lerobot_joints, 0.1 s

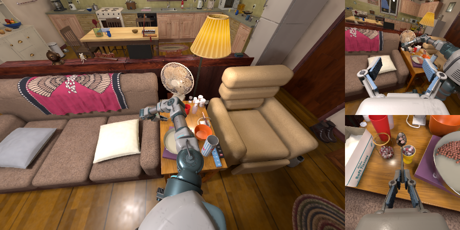R joints 92 68 -125 74 -105 99 154, 314 -659 96, -63 -46 -62, -58 81 0, 8. L joints 57 43 -8 100 -53 78 -26, 476 193 531, 6 -100 -7, -98 -7 17, 96. Torso joints 296. Base. Head -72 50. Camera 63 -75 915, 19 -61 -77, -95 -31 0
{"right_j1.pos": 91.9, "right_j2.pos": 68.0, "right_j3.pos": -124.7, "right_j4.pos": 74.0, "right_j5.pos": -105.0, "right_j6.pos": 99.1, "right_j7.pos": 153.8, "right_grip.pos": 8, "left_j1.pos": 56.6, "left_j2.pos": 42.9, "left_j3.pos": -8.2, "left_j4.pos": 100.3, "left_j5.pos": -53.1, "left_j6.pos": 78.3, "left_j7.pos": -25.6, "left_grip.pos": 100, "t1.pos": 296.1, "forward.pos": 0.0, "left.pos": 0.0, "turn_left.pos": 0.0, "pan.pos": -72.1, "tilt.pos": 50.1}

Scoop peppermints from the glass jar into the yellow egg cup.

{"right_j1.pos": 93.0, "right_j2.pos": 70.6, "right_j3.pos": -123.5, "right_j4.pos": 79.8, "right_j5.pos": -104.4, "right_j6.pos": 99.7, "right_j7.pos": 157.1, "right_grip.pos": 0, "left_j1.pos": 56.6, "left_j2.pos": 43.0, "left_j3.pos": -8.2, "left_j4.pos": 100.3, "left_j5.pos": -53.1, "left_j6.pos": 78.2, "left_j7.pos": -25.5, "left_grip.pos": 100, "t1.pos": 296.1, "forward.pos": 0.0, "left.pos": 0.2, "turn_left.pos": 0.0, "pan.pos": -72.0, "tilt.pos": 50.1}
